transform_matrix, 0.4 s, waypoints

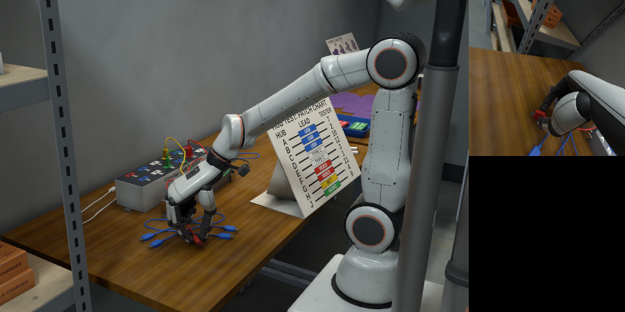R 482 123 905, -3 -3 -100, 71 71 -4, 6, tips 21 40 177, 28 74 176, 9 62 106, -14 57 94, -30 56 84. Base. Camera -224 1035 1560, 50 -79 -36, -84 -54 1
matrix: -0.707 0.706 -0.029 0.482 0.707 0.707 -0.026 0.123 0.002 -0.039 -0.999 0.905; gripper: 0.006; thumb: 0.021 0.040 0.177; index: 0.028 0.074 0.176; middle: 0.009 0.062 0.106; ring: -0.014 0.057 0.094; little: -0.030 0.056 0.084
base: 0.000 0.000 0.000

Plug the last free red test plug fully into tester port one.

matrix: -0.707 0.706 -0.047 0.481 0.707 0.706 -0.043 0.122 0.002 -0.064 -0.998 0.903; gripper: 0.004; thumb: 0.022 0.042 0.177; index: 0.030 0.071 0.176; little: -0.030 0.056 0.085
